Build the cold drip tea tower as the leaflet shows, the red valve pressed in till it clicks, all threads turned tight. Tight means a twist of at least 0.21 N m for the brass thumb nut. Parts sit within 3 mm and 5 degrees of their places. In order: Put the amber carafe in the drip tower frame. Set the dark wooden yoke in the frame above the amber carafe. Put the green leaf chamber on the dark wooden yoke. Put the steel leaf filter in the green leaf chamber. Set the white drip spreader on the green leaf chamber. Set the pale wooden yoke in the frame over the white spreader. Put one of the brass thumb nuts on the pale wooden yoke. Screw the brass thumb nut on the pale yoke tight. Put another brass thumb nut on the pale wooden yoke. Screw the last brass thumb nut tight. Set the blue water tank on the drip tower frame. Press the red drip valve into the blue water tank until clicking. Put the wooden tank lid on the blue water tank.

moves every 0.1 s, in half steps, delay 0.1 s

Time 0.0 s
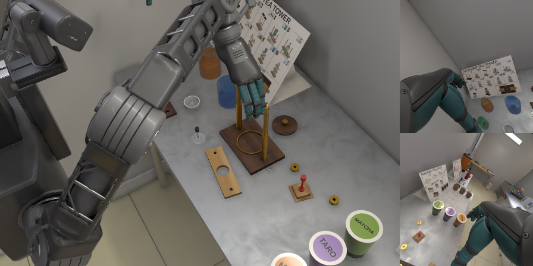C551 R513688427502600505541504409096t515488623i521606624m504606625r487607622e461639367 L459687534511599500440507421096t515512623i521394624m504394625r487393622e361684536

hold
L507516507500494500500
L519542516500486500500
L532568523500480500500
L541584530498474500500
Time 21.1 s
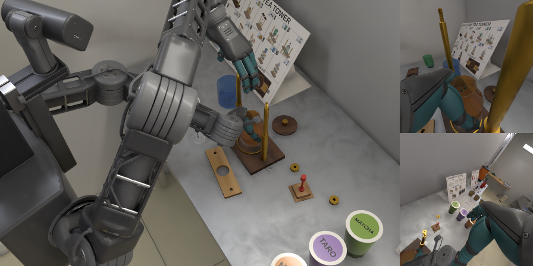C551 R509688446501600505564503423096t515488623i521606624m504606625r487607622e474638375 L521779476549586515524503403076t516499624i520409625m504408626r487412622e420721475

hold
L499498506498502500500
Lt498479500m501504499
L499500506
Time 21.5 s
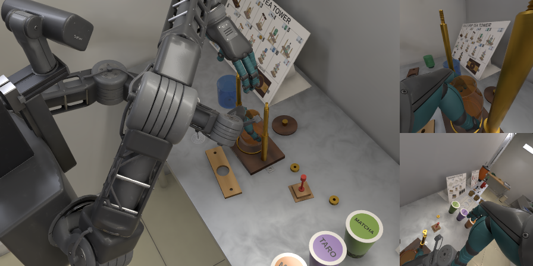C551 R509688446501600505564503423096t515488623i521606624m504606625r487607622e474638375 L521778476550586514525502403076t516499624i520409625m504408626r487412622e420720476

L499496508
L499488510
L499482510500502502500
hold
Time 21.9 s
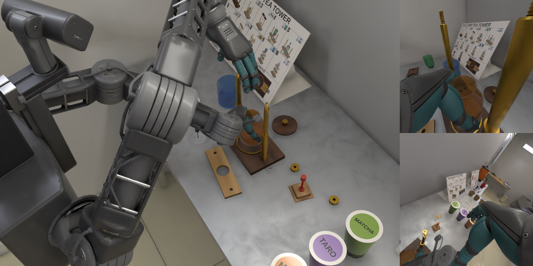C551 R509688446501600505564503423096t515488623i521606624m504606625r487607622e474638375 L521777476550586514524501403076t515499624i520409625m503408626r487411622e420720476

L501492508500502500500
hold
hold
L501500508502494500500
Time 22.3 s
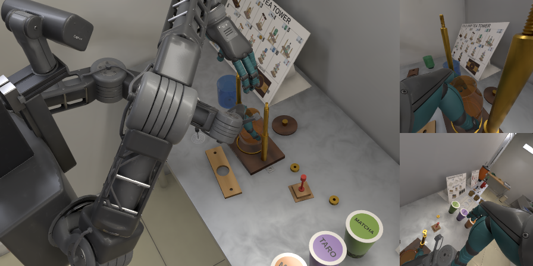C551 R508688446501600505564503423096t515488623i521606624m504606625r487607622e474638375 L521776476550586513524501403076t515499624i520409625m503408626r487411622e420719477

L501506508506488501500
L499512508506484503500
L497516506506484503500
L495520506506482503500
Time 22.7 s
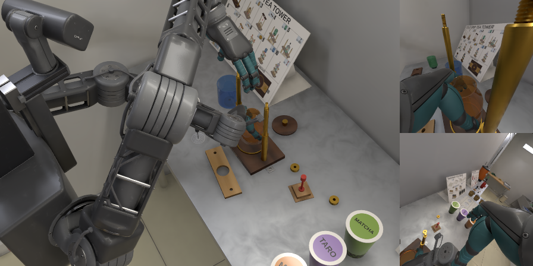C551 R509688446501600505564503423096t515488623i521606624m504606625r487607622e474638375 L521777477547586520533504406076t515499624i520409625m504407625r487411622e423721471

L498524504506482503500
L497522506506484503500
L497518506504486500500
L497514506504490500500
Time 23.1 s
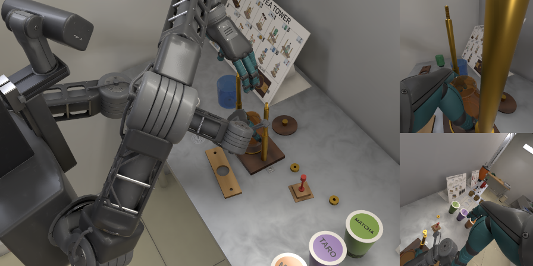C551 R509688446501600505564503423096t515488623i521606624m504606625r487607622e474638375 L521781478544585529543509410076t515499624i520409625m504408625r487411622e425723464

L497510506502494500500
hold
Li500509501
L500500504500500500500
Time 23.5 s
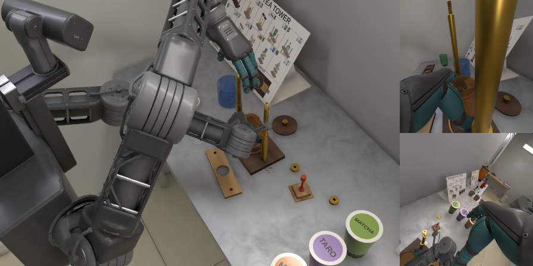C551 R509688446501600505564503423096t515488623i521606624m504606625r487607622e474638375 L520783479542585532547510412076t515499624i520409625m504408625r487411621e426724459

hold
hold
hold
L500502502498504500500
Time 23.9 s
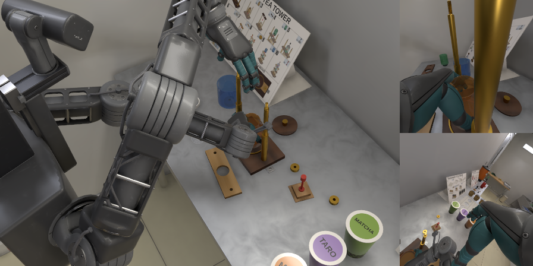C551 R509688446501600505564503423096t515488623i521606624m504606625r487607622e475638375 L520783479542585533548510413076t515499624i521409626m504408625r487411621e427724459

L500504498494508499500
L500504496492508501500
L502502496492508501500
L502506496494506499500
